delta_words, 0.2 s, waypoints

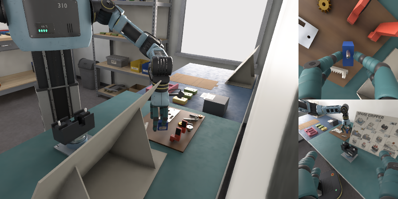R -512 108 508, 85 48 21, 21 6 -98, 112, tips 19 -66 131, 19 66 131, -19 66 131, -19 -66 131. L 52 401 662, 1 100 0, 10 -1 -99, 14, tips 19 15 131, 19 -16 131, -19 -44 132, -19 44 132. Base. Camera 460, 2 42 91, 100 -4 0

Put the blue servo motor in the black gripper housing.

R right 0 tipaway 0 L left 17 up 38 away 3 tipnear 2 cw 7 tipright 1 close 14t500489496i500519492m500500500r500500500
